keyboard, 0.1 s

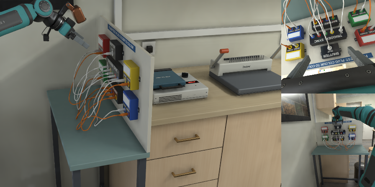R -235 430 1533, 72 64 26, -34 0 94, 110. Base. Camera 797, 1 40 92, 100 -3 0

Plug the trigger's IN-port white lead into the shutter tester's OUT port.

> a21 r3 s8
